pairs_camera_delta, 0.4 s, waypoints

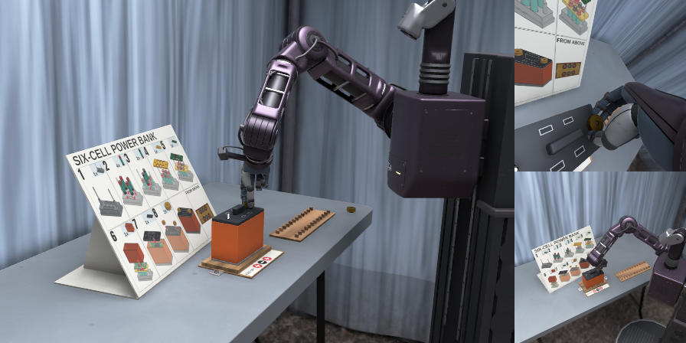R -19 69 1349, -3 97 23, -10 -23 97, 21, tips 10 22 104, 21 56 106, 4 56 106, -8 35 47, -18 35 43. Base. Camera 505, 3 -97 -23

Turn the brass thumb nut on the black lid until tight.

position x=+1 y=+0 z=+1 rotation rx=+0.7 ry=-22.0 rz=-5.4 grip=+7 thumb thumb_x=+1 thumb_y=-3 thumb_z=+0 index index_x=+0 index_y=+4 index_z=+0 middle middle_x=+0 middle_y=+3 middle_z=+0 ring ring_x=+0 ring_y=-1 ring_z=+3 little little_x=+0 little_y=-1 little_z=+2 | base forward=+0 left=+0 turn_left=+0.0
